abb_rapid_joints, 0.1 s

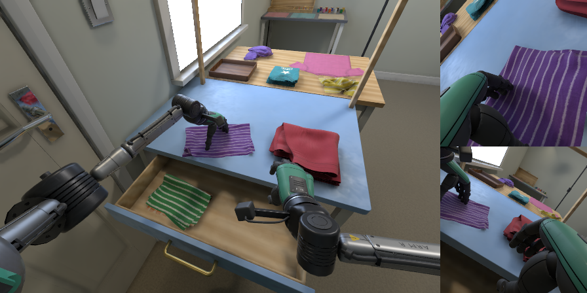R joints 76 43 -100 132 -4 -81 105, 454 -23 865, 43 19 -88, 90 -3 43, 50, tips 15 14 124, 21 80 125, 4 79 125, -13 79 122, -27 82 109. L joints 57 29 -43 68 48 -57 1, 673 183 794, 2 -1 -100, -93 37 -2, 96, tips 15 11 124, 21 -104 124, 4 -104 125, -13 -105 121, -28 -103 103. Torso joints 223. Base. Head 14 36. Camera 149 21 1277, 69 20 -69, 24 -97 -4
T_ROB_R: MoveAbsJ [75.7,42.7,-99.8,132.0,-3.6,-81.4,105.5], vmax, fine, tool0;
T_ROB_R: g_MoveTo 50.4;
T_ROB_R: Set_thumb [15.1,14.0,124.1];
T_ROB_R: Set_index [20.8,79.6,125.2];
T_ROB_R: Set_middle [3.8,79.1,125.1];
T_ROB_R: Set_ring [-12.5,79.4,121.9];
T_ROB_R: Set_little [-27.3,81.5,109.1];
T_ROB_L: MoveAbsJ [57.0,28.5,-43.3,68.2,47.7,-56.8,1.0], vmax, fine, tool0;
T_ROB_L: g_MoveTo 96.0;
T_ROB_L: Set_thumb [14.6,10.6,123.5];
T_ROB_L: Set_index [20.8,-104.3,124.4];
T_ROB_L: Set_middle [4.1,-104.4,125.4];
T_ROB_L: Set_ring [-12.9,-104.5,121.1];
T_ROB_L: Set_little [-27.8,-103.0,103.0];
Set_torso [222.7];
Set_base [0.0,0.0,0.0];
Set_head [14.2,35.6];

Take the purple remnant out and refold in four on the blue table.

T_ROB_R: MoveAbsJ [75.8,42.7,-99.7,132.0,-3.5,-81.4,105.4], vmax, fine, tool0;
T_ROB_R: Set_thumb [15.2,13.9,124.2];
T_ROB_R: Set_index [20.7,79.7,125.2];
T_ROB_R: Set_middle [3.9,79.2,125.1];
T_ROB_R: Set_ring [-12.5,79.4,121.8];
T_ROB_R: Set_little [-27.4,80.9,109.0];
T_ROB_L: MoveAbsJ [56.5,28.2,-44.1,70.1,41.5,-57.7,11.1], vmax, fine, tool0;
T_ROB_L: Set_thumb [16.4,9.1,124.3];
T_ROB_L: Set_index [20.7,-104.4,124.3];
T_ROB_L: Set_middle [4.0,-104.0,125.4];
T_ROB_L: Set_ring [-12.8,-104.7,121.1];
T_ROB_L: Set_little [-28.1,-102.7,103.2];
Set_base [-0.1,0.0,0.0];
